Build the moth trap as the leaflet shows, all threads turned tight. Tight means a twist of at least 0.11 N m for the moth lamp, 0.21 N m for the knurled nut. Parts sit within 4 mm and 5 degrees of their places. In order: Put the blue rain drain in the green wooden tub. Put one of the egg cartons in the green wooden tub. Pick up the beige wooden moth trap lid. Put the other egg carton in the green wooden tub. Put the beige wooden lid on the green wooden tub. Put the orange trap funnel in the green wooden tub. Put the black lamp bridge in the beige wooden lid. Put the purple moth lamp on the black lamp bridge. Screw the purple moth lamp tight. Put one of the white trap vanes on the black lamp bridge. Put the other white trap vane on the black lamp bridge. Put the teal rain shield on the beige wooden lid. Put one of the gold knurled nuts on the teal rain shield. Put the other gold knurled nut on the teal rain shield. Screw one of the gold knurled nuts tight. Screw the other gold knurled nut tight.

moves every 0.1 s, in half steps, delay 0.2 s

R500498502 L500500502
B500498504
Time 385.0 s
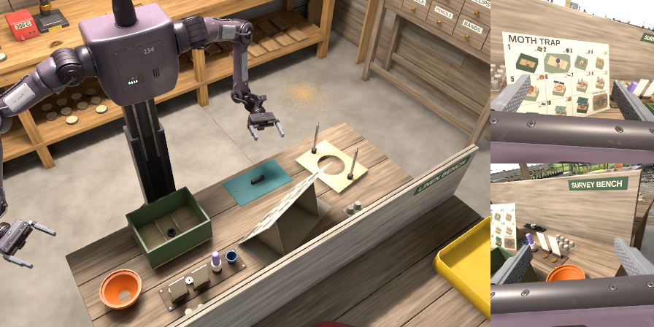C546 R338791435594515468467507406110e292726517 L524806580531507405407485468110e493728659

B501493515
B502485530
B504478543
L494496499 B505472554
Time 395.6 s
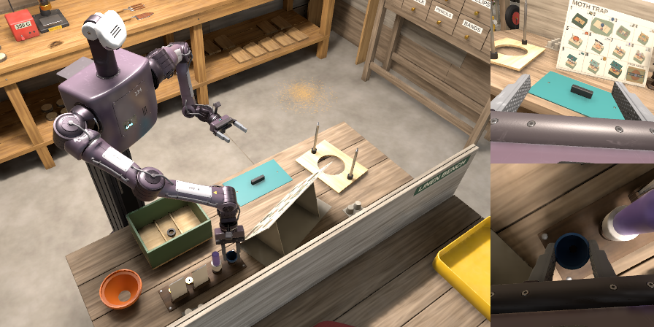C546 R485865471506591458401500485042e418764480 L489839618574507434435484426110e423760670

R496498499
hold
R498498500
R498490500
R498478500
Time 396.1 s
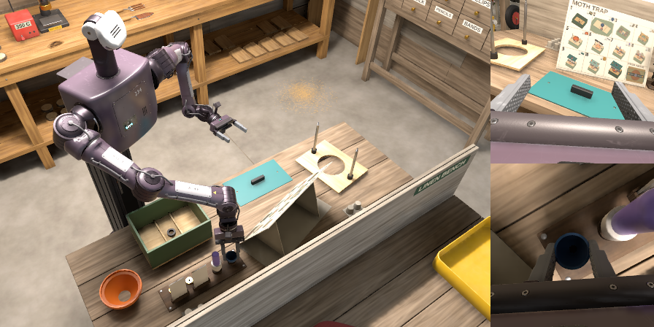C546 R484865471506591458401500485042e418764480 L489839618574507434435484426110e423760670

R496470499
R496468499
R498454500505498497500
R500432502508496492500
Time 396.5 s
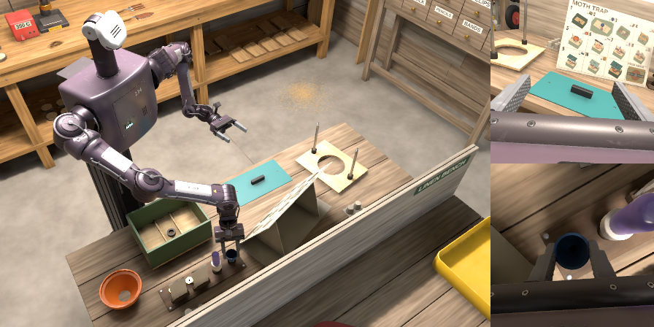C546 R485861471506591458401500485042e417763477 L489839618574507434435484426110e423760670

R502412500514494485500
R501400504519490480500
R492398508521478478500
R479402518517466481500
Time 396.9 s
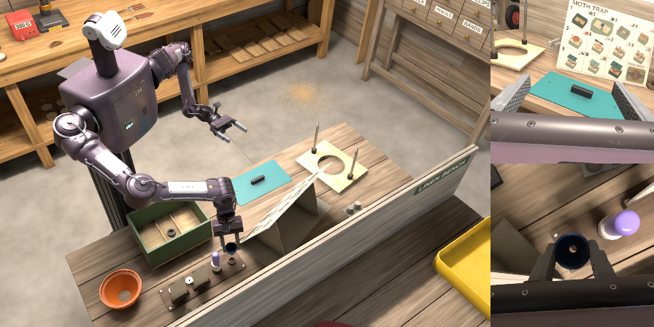C546 R485848471514592464402507482042e413757465 L489839618574507434435484426110e423760670

R459426525507454489500
R439458533497444497500
R428482537489438504500e449482462
R423494538486436507500e459482472
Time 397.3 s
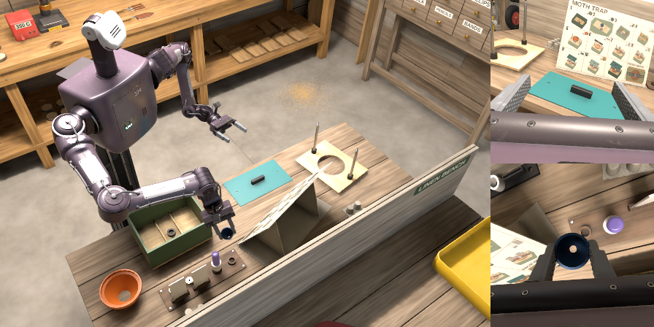C546 R481827474532592480411523461042e398749447 L489839617574507434435485426110e422760670

R422500535484438507500e462484477
R422502533482438506500
R422502533482438506500
R424500536484438507500
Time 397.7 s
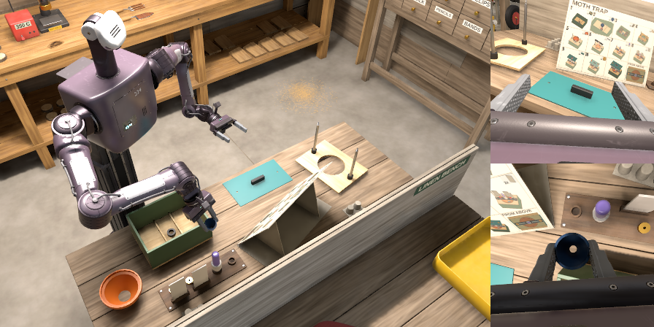C546 R465825483537592487438514423042e388745440 L489839618574507434435484426110e423760670

R424508536486438505500
R424520536489438504500
R424536536491436502500 L498498500
R426548536496436499500
